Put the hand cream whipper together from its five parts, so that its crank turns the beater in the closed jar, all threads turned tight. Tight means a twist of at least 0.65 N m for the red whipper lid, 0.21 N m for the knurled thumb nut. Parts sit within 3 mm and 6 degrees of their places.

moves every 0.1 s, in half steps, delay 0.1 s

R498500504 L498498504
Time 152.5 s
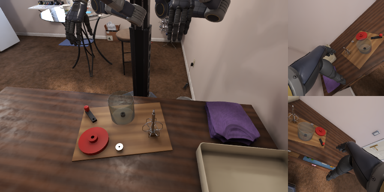C543 R432564421500600500476500403096t515488623i521606624m504606625r487607622l472604602e490554479 L527545389500600500524500597096t515512623i521394624m504394625r487393622l472396602e587540449

Le492510491
Le485532479
R498498501 Le475540471
Le476536476
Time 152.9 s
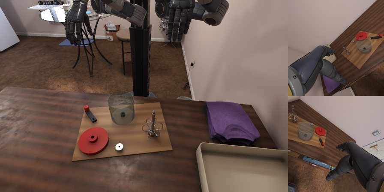C543 R432564421500600500476500403096t515488623i521606624m504606625r487607622l472604602e490554479 L527545389500600500524500597096t515512623i521394624m504394625r487393622l472396602e584545445

hold
hold
hold
hold
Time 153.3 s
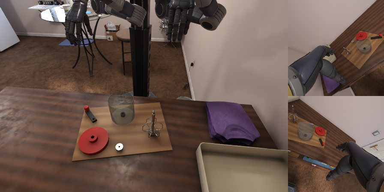C543 R432564421500600500476500403096t515488623i521606624m504606625r487607622l472604602e490555479 L527545389500600500524500597096t515512623i521394624m504394625r487393622l472396602e582547443

hold
B501499502
B504496510
B509490523
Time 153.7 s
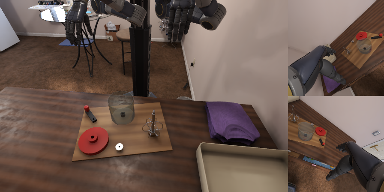C543 R433564420500600500477500403096t515488623i521606624m504606625r487607622l472604602e489555478 L528545389500600500523500597096t515512623i521394624m504394625r487393622l472396602e583547444

B516484537
B521479549
B525476558
B529473565
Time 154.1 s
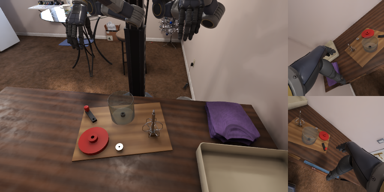C543 R438564406500600500492500400096t515488623i521606624m504606625r487607622l472604602e487555472 L537545390500600500509500600096t515512623i521394624m504394625r487393622l472396602e584547452

B531471570
B531471572
B530472570
B528474564
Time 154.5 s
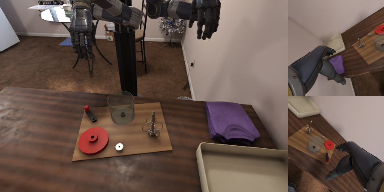C543 R452564388500600500514500401096t515488623i521606624m504606625r487607622l472604602e484555463 L552545393500600500487500599096t515512623i521394624m504394625r487393622l472396602e584547464

B524477556
B519481546
L498498504 B514486534
B509492521
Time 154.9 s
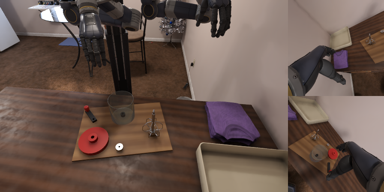C543 R462564378500600500527500404096t515488623i521606624m504606625r487607622l472604602e484555458 L561545397500600500473500596096t515512623i521394624m504394625r487393622l472396602e582547471

hold
hold
hold
hold
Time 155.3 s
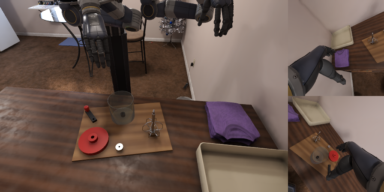C543 R464564377500600500529500404096t515488623i521606624m504606625r487607622l472604602e484555456 L563545398500600500471500596096t515512623i521394624m504394625r487393622l472396602e582547473

hold
hold
hold
hold
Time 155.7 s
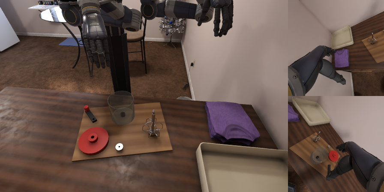C543 R464564376500600500529500404096t515488623i521606624m504606625r487607622l472604602e484555456 L562545398500600500471500596096t515512623i521394624m504394625r487393622l472396602e582547473

hold
hold
hold
Li499500500m500510500r500504501
Li497500500m500534493r500524499l501512505
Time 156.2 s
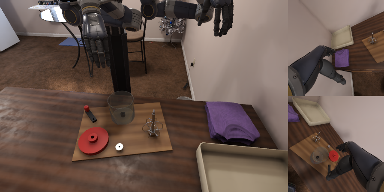C543 R464564377500600500529500404096t515488623i521606624m504606625r487607622l472604602e484555456 L562545398500600500471500596096t515512623i521394624m504394625r487393622l472396602e582547473

Li495500500m501555471r501557481l504543504
Li495500500m502548457r502559455l507562480
Lm502526462r503537450l505549456
Lr501511469l502521457
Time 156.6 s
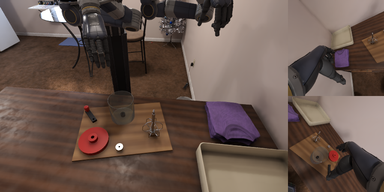C543 R464564377500600500529500404096t515488623i521606624m504606625r487607622l472604602e484555456 L562545398500600500471500596073t515512623i516395624m505453590r489457590l478453595e582547473

Lm500502493r501501490l500501476
Lm500500495r500500495l501499493
Lr500499495l501499497
hold
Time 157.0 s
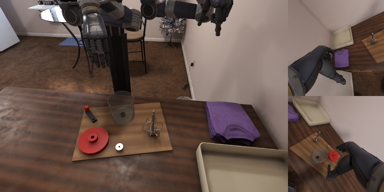C543 R464564377500600500529500404096t515488623i521606624m504606625r487607622l472604602e484555456 L562545398500600500471500596072t515512623i515395624m506457577r490461570l478461561e582547473

hold
hold
Ri501500500r500495501
Rm501500500r500472499l501485506
Ri502500500m502500500r501440477l505454502
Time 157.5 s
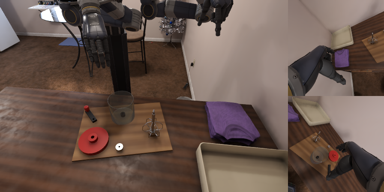C543 R464564377500600500529500404096t515488623i522605624m504606625r487597623l472601604e484555456 L562545398500600500471500596072t515512623i515395624m506456574r490460566l479461559e582547473

Rr502442452l507437477
Rr505468448l506454454
Rr502494469l504483458
Rr500500490l501499481
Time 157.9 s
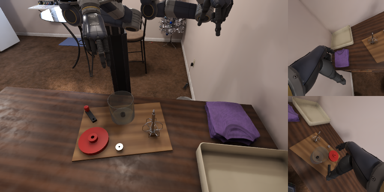C543 R464564377500600500529500404096t515488623i523606624m506606625r490540569l478538566e484555456 L562545398500600500471500596072t515512623i515395624m506456574r490460566l479461559e582547473

Rr500500498l500502495
Rr500500498l501500498
hold
Rr500500499l500500498
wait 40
R497496497497498500500
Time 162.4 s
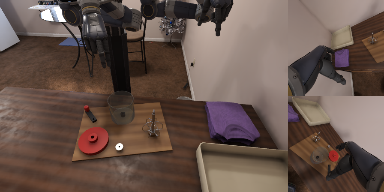C543 R464564377500600500529500404096t515488623i523606624m506606625r490540566l478539559e484555456 L562545398500600500471500596072t515512623i515395624m506456574r490460566l479461559e582547473

R500492487493496504500
R502486472487492506500e496516480
R505480459481488508500e492520470
R507474449477484510500e491526465
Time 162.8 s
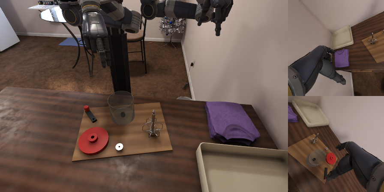C543 R465562372497600493534494406096t515488623i523606624m506606625r490540566l478539559e484556454 L562545398500600500471500596072t515512623i515395624m506456574r490460566l479461559e582547473

R510470441472478513500e486532456
R515470434467474517500e481538450
R520472428466472521500e476542447
R526476425466470524500e468546441
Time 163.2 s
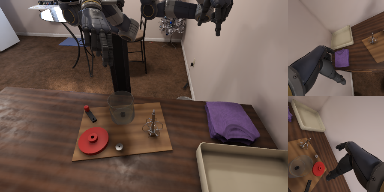C543 R469554354486593466554478419096t515488623i523606624m506606625r490540566l478539559e479565441 L562545398500600500471500596072t515512623i515395624m506456574r490460566l479461559e582547473

R530482424467466526500e461548439
R531494423467464526500e452550438
R534504426471462525500e444552438
R534516432477462522500e437548436
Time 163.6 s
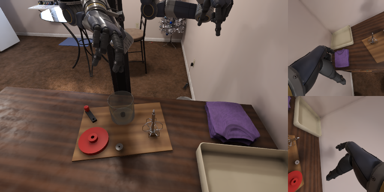C543 R475552338481580443575475439096t515488623i523606624m506606625r490540566l478539559e473573431 L563545398500600500471500596072t515512623i515395624m506456574r490460566l479461559e582547473

R529526438482464518500e428546438
R524532448488468513500e421540439
R517538459495470507500e415532441
R508544469504474502500e411524445
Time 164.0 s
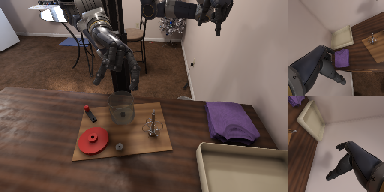C543 R483559323489571430592481466096t515488623i523606624m506606625r490540566l478539559e452584414 L562545398500600500471500596072t515512623i515395624m506456574r490460566l479461559e582547473

R496550480513480500500e407516450
R484558487521484497500e407510456
R475568492526488496500e408508463
R465578499530492498500e409506470
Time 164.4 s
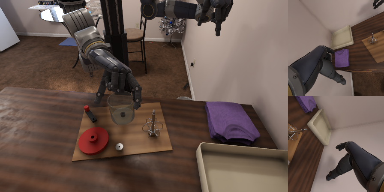C543 R482570320496579438596485475096t515488623i523606624m506606625r490540566l478539559e437586406 L562545398500600500471500596072t515512623i515395624m506456574r490460566l479461559e582547473

R454584502533496498500e411504479
R446586507536500498500e413500485
R441584511537502497500e421500491
R438580514536504496500e428500496
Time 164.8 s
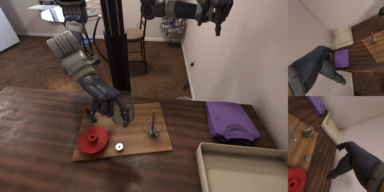C543 R470593322497593463596492473096t515488623i523606624m506606625r490540566l478539559e413587401 L562545398500600500471500596072t515512623i515395624m506456574r490460566l479461559e582547473

R438576517534508497500e433500502
R439568518531508497500e441498505
R445558518529508497500e450498506
R452548518524508498500e460498505
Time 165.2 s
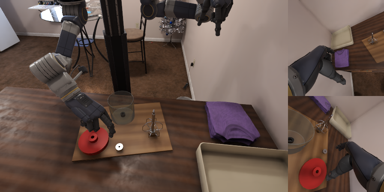C543 R459607326498599484594496467096t515488623i523606624m506606625r490540566l478539559e402588401 L562545398500600500471500596072t515512623i515395624m506456574r490460566l479461559e582547473

R459538517519508497500e467498505
R469528513516506497500e477498507
R479518510511504498500e486496502
R488508508
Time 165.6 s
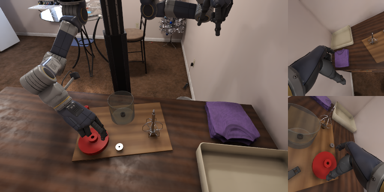C543 R450616329500600499592500461096t515488623i523606624m506606625r490540566l478539559e393588403 L562545398500600500471500596072t515512623i515395624m506456574r490460566l479461559e582547473

hold
R500498503500500500500
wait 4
R498498504
hold
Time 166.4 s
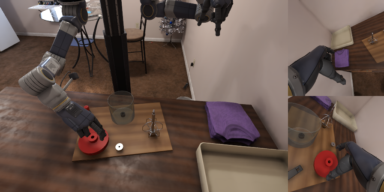C543 R450616330500600500592500461096t515488623i523606624m506606625r490540566l478539559e393588403 L562545398500600500471500596072t515512623i515395624m506456574r490460566l479461559e582547473

hold
hold
R498498501
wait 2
R500498503t500505501i500491501m500494500 L492504497t500495502i500511502e500496500
Rt500512501i500485501m500488500 L488508492t500488502i500517502e500496500
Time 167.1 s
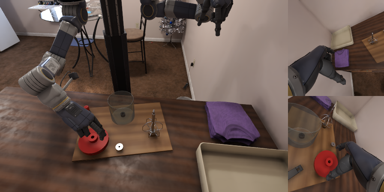C543 R450616330500600500592500461096t515489623i523603625m506605625r490540566l478539559e393588403 L562545397500600500471500596070t515511623i515397624m506456574r490460566l479461559e582547473

Rt500512501i501486500m500488500 L490506495t500489501i500515501e500496500
Rt500513500i501489500m500488500 Lt500488500i500511500e500498500
Rt500512500i500495500m500488500 Lt500491500i500511500
Rt500506500i500494500m500490500 L500498503t500489500i500511500
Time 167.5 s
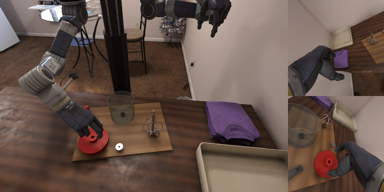C543 R450616330500600500592500461067t515506624i524586625m506588625r490540566l478539559e393588403 L561546396500600500471500596045t515496625i515416626m506456574r490460566l479461559e582546474

Rt500505500m500495500 Lt500489500i500511500
Rt500505500 Lt500490500i500511500
Rt501516499i499493500m500494499r500500498l501500498 Lt500491500i500506500
Rt500504500i500497500m500497500r499500500l501500500 Lt500491500i500505500
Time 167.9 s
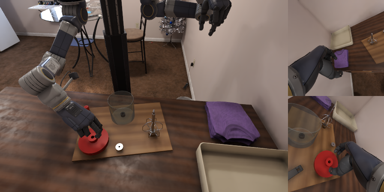C543 R450616330500600500592500461057t515512624i524583625m506583625r490540566l478539559e393588403 L561546396500600500471500596028t515485625i515428626m506457574r490460566l479461559e582546474

Rt500497500i500501500m501500500r500500501 L497500497498500501500t500495500i500502500
Rr500500501l500500501 L491500484493498504500t500492498i501513497m500500499r500500499l500500499e494516481
Rm500502500e502498499 L484502466488494508500t500497500i500501500m500499500r500499500l500501500e487532464
L474506448482490513500t500492498i500506498m500500499r500500499e481544453
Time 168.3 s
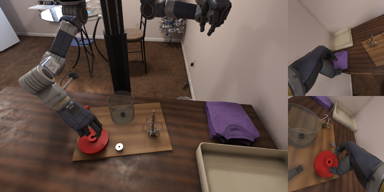C543 R450616330500600500592500461055t515512624i524582625m507582625r490540566l479539559e393588403 L559547392497600495469504595014t515475624i516437624m506456574r490460566l479461559e581549470

L467510434479486518500t499500501i499494501m500500501r500500501l500500501e472558443
L459516425476484521500e460572435
L451524418475482526500t500502501e446582431
L444530413475478532500e430586431
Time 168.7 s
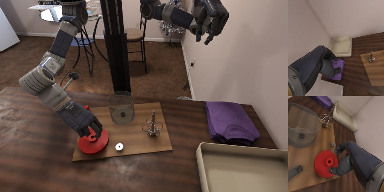C543 R450616330500600500592500461056t515512624i524582625m506582625r490540566l479539559e393588403 L550550374481595476456513589016t515475625i515432625m506456575r490460567l478461560e572564456

L440544417478474532500e417592437
L436558423482472531500e406592449
L433570431486472530500e399590463
L432580445489472528500e397586478
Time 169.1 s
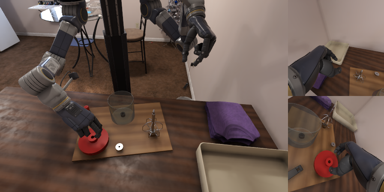C543 R450616330500600500592500461056t515512624i524582625m506582625r490540566l479539559e393588403 L536562355465584459436511576016t515474625i515432625m506456575r490460567l478461560e552584444

L435588458494472524500e400580494
L440590473497474518500e407570506
L446586486498478513500e421560515
L454576495499482508500e433548520
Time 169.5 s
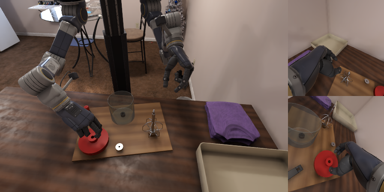C543 R450616330500600500592500461056t515512624i524582625m506582625r490540566l479539559e393588403 L523580348462578450423503563016t515475625i515432625m506456575r490460567l478461560e536597444

L464564502501484504500e448536519
L474550504501488502500e462526517
L484530503e478516511
L494512502500498500500
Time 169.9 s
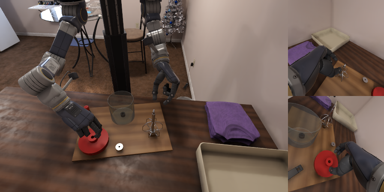C543 R450616330500600500592500461056t515512624i524582625m506582625r490540566l479539559e393588403 L516593347465577447417500555016t515475625i515432625m506456575r490460567l478461560e524606448

hold
L501498504
hold
hold
hold
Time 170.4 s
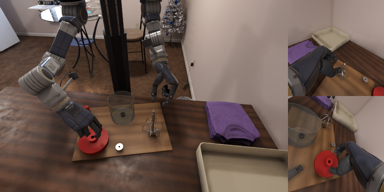C543 R450616330500600500592500461056t515512624i524582625m506582625r490540566l479539559e393588403 L516594348465577446416500555016t515475625i515432625m506456575r490460567l478461560e523607449

hold
L501496504
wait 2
L500500503
L499504498
L495512494
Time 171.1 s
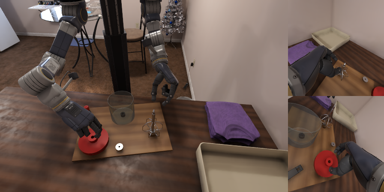C543 R450616330500600500592500461056t515512624i524582625m506582625r490540566l479539559e393588403 L515594348465577446416500555016t515475625i515432625m506456575r490460567l478461560e522607449

L490522488
L487528482498500501500
L488528484
L488526486
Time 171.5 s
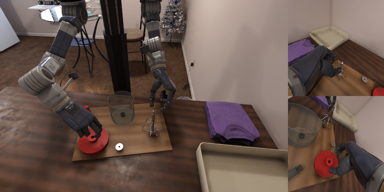C543 R450616330500600500592500461056t515512624i524582625m506582625r490540566l479539559e393588403 L513600344465576446416500555016t515475625i515432625m506456575r490460567l478461560e521607449

L491520489
L493514492
L496510495
L497506497
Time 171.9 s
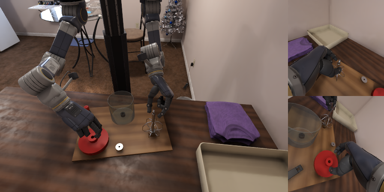C543 R450616330500600500592500461056t515512624i524582625m506582625r490540566l479539559e393588403 L511603341465576446416500555016t515475625i515432625m506456575r490460567l478461560e520607449

hold
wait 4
Lt500494500i500505500
hold
Lt500494500i500505500
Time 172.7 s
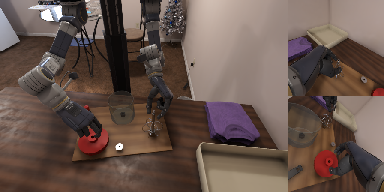C543 R450616330500600500592500461056t515512624i524582625m506582625r490540566l479539559e393588403 L511604341465576446416500555012t515472625i515434625m506456575r490460567l478461560e520607449

Lt500495500i501505500
Lt500495500i501505500
Lt500495500i501505500
Lt500495500i500505500
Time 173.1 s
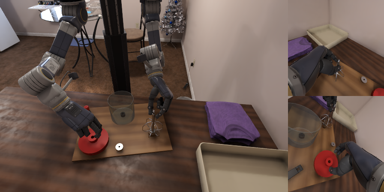C543 R450616330500600500592500461056t515512624i524582625m506582625r490540566l479539559e393588403 L511604341465576446416500555004t515466625i516439626m506456575r490460567l478461560e520607449

Lt500498499i500502499r500500499
Lt500496498i500504498m500500498r500500498l501500498
Lm500500497r500500497
Lt500494499i501506499m500500497r500500497l501500497
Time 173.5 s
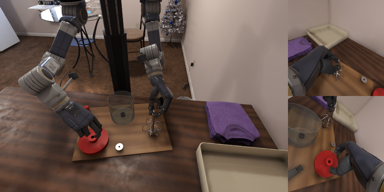C543 R450616330500600500592500461056t515512624i524582625m506582625r490540566l479539559e393588403 L511604341465576446416500555001t515465625i516441625m506456574r490460566l479461559e520607449

L500494503t500494499m500500497r500500497
L500490503
L501484502m500500497r500499498l500499498
L500476503
